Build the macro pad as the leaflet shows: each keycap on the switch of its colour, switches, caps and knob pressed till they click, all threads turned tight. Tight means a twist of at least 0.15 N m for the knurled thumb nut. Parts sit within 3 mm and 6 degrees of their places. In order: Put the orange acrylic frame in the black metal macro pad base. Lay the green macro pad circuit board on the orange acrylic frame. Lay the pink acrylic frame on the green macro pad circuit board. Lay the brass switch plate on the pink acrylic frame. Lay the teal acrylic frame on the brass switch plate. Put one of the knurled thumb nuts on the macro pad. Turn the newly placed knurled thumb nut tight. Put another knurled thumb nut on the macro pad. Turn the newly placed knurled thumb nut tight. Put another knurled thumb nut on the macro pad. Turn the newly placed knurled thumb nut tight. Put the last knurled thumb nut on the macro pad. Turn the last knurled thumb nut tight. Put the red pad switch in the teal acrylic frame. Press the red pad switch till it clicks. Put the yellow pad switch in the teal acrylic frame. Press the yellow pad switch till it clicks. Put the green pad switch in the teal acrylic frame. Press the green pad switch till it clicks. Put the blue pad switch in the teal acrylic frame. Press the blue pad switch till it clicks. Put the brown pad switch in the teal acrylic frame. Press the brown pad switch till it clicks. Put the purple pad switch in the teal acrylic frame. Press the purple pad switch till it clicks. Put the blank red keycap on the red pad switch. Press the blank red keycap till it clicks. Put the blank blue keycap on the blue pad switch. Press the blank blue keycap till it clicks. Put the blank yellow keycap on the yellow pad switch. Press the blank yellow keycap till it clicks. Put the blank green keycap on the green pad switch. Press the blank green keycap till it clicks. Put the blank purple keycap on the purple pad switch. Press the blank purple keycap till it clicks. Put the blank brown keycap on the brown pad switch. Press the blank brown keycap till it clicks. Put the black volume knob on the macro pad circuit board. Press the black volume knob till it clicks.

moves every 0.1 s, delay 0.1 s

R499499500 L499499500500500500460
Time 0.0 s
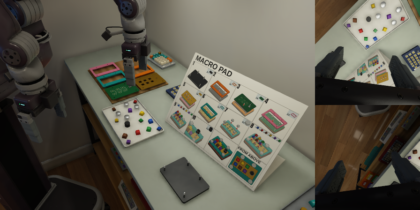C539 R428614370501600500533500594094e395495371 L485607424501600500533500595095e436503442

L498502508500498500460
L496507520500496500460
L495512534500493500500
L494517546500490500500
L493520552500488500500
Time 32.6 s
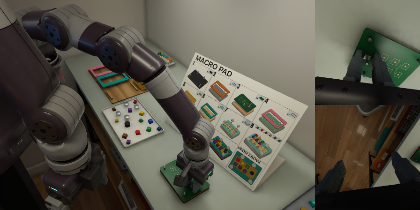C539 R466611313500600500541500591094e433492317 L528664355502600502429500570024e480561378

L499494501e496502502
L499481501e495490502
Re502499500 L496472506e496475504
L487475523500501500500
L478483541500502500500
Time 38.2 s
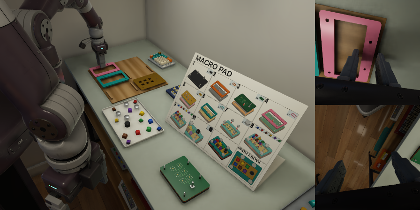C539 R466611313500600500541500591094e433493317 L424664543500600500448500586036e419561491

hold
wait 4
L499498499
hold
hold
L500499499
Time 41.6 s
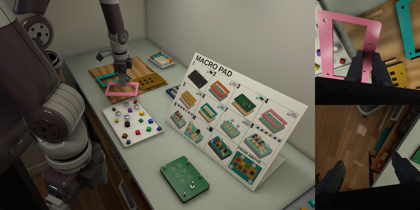C539 R466611313500600500541500591094e433493317 L466653476500600501507499600022e452529460

L531499445499514500500
L531500446499514499500
L531500446499514499500
L531499446499514500500
L531499446499514500500
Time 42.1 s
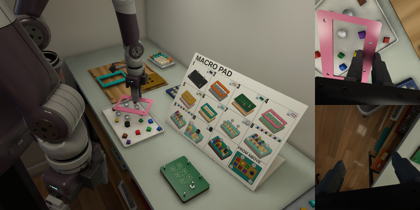C539 R466611313500600500541500591094e433493317 L483653447499600501533499595022e466528438

L531500446499513499500
L531500446499513499500
L531500447499514500500
L532500446499514500500
L532499446498513500500
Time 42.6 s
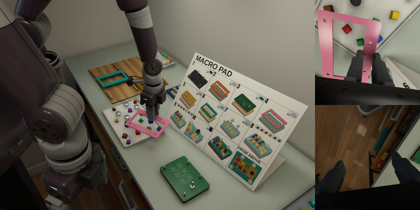C539 R466611313500600500541500591094e433493317 L501653418499600501555499583022e474531416

L531499447498513500500
L532500447499514499500
L532500446499514499500
L532500446499514500500
L532500447499514500500
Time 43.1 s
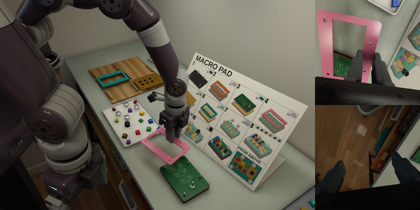C539 R466611313500600500541500591094e433493317 L519653389499600501575500567022e479539398

L531500448499513499500
L526502455499511499500
L518507469499509499500
L510508483499506499500
L504505493
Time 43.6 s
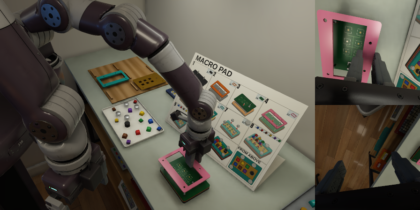C539 R466611313500600500541500591094e433493317 L531655369500600500585500552022e482552388

hold
hold
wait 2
L499499501
L499499502
hold
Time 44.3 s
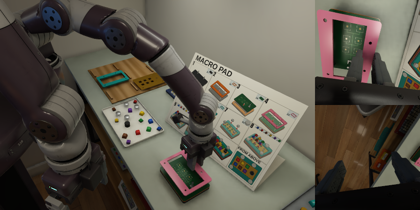C539 R466611313500600500541500591094e433493317 L531656369500600500586500552022e482553388

hold
hold
L499500501
L499502502500501501500
L499506502
L499509501
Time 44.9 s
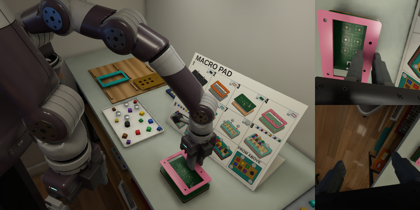C539 R466611313500600500541500591094e433493317 L531657370499600500586501551022e482555388

L499507500
L499505500
L499503500
L499503501
hold
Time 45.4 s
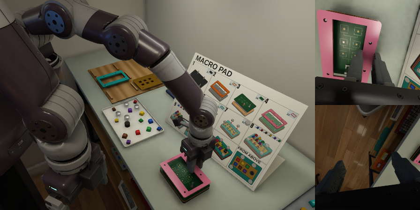C539 R466611313500600500541500591094e433493317 L531660370499600500586501551022e482558388

hold
L499499500
hold
hold
hold
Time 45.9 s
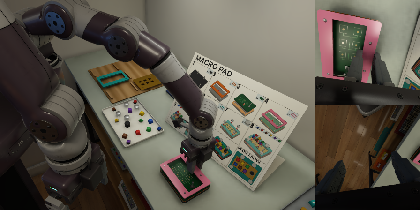C539 R466611313500600500541500591094e433493317 L531661370499600500586501551022e482558388

L500500500
L500502500
L500502500
L500502500
L499503500
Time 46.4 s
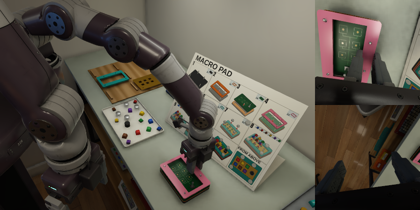C539 R466611313500600500541500591094e433493317 L531661370499600500586501551022e483559388

L498503501
L497503501
L496503501
L497504501
L498504501
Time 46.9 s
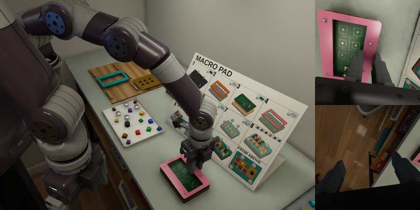C539 R466611313500600500541500591094e433493317 L531661370499600500586500551022e482558388

hold
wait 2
L498502500
L498500499
L498501499500500501500
L498502500
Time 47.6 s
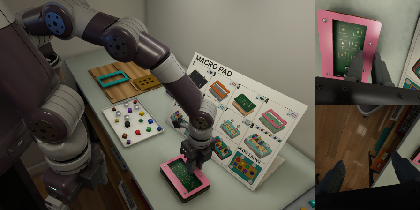C539 R466611313500600500541500591094e433493317 L531661370499600500586501551022e482558388

L499503501
hold
L499503502
L499503503
L499504502
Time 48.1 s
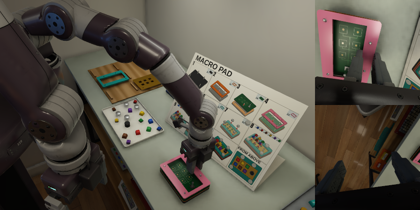C539 R466611313500600500541500591094e433493317 L531662370498600500586501551022e483559388

L499502500
hold
L499500500
hold
hold
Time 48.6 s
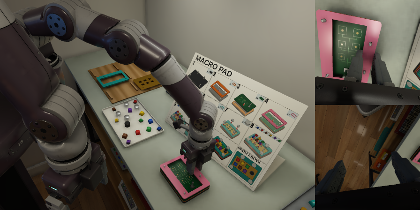C539 R466611313500600500541500591094e433493317 L531663370498600500586501551022e483560388

hold
hold
L499503500501500499500
L499506500501500498500
L499504500501500498500
hold
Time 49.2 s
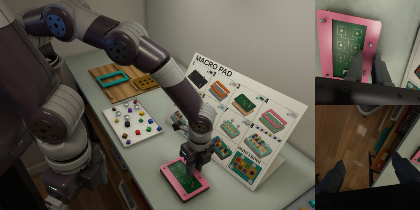C539 R466611313500600500541500591094e433493317 L531664370500600502586499551022e482560387

hold
L499501501500500500514
hold
hold
hold
L498498500
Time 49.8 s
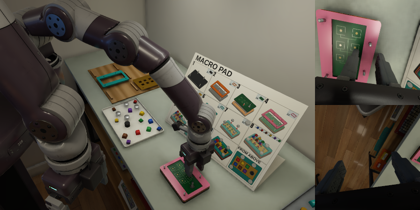C539 R466611313500600500541500591094e433493317 L531664370501600501586499551036e482560387

L498487501
L498475504500497500500
L490471518501485499500
L481476535503472497500
L475486546504465496500
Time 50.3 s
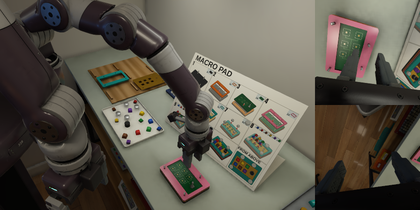C539 R466611313500600500541500591094e433493317 L527654377502600503573496568036e480546391

L471495552504463497500
L469499554504463497500
L469499554505463497500
L469499554505462496500
L469499553505463496500
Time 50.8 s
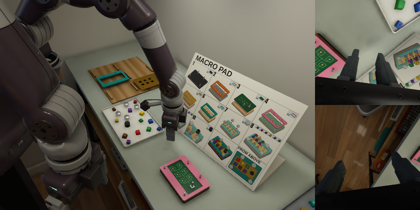C539 R466611313500600500541500591094e433493317 L512653405504599512512487598036e475535404

L468499554505463495500
L469499554505463495500
L472499556505463495500
L478499558506462495500
L485499559506462495500
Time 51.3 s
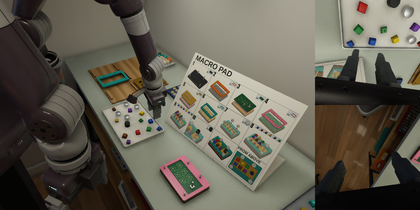C539 R466611313500600500541500591094e433493317 L497652435501598522445482582036e467533419

L492499560506463496500
L495499562507463496500
L496499562507463495500
L497498561508464494500
L497498560508464494500
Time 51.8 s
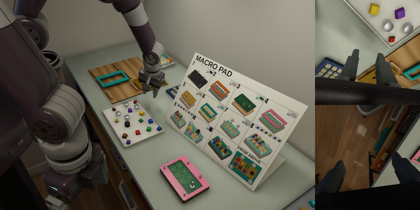C539 R466611313500600500541500591094e433493317 L494652468492595529405484526036e465538437

L496498561508464494500
L497498561509465494500
L497499559510466494500
L497500555509467494500
L496506539507476495500
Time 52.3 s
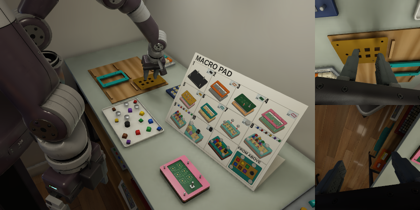C539 R466611313500600500541500591094e433493317 L492652500481592533408495461036e464549452

L497512521505486497500
L498508508504493498500
L499502501502498499500
hold
hold
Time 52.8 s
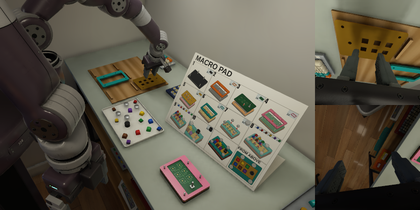C539 R466611313500600500541500591094e433493317 L491656505479591535414500449036e464554455

L499499500
hold
L499501499500500500481
L498505497
L497508496
L498509498
